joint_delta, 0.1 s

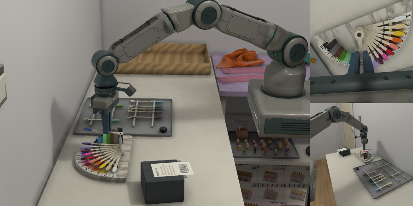R joints -27 60 -3 59 3 62 37, 667 290 105, 0 0 -100, 23 97 0, 7. Torso joints 534. Base. Camera 433 1792 806, 5 -93 -37, -100 -5 0

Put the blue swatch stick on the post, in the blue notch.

R501504500499500497501493 B500500500
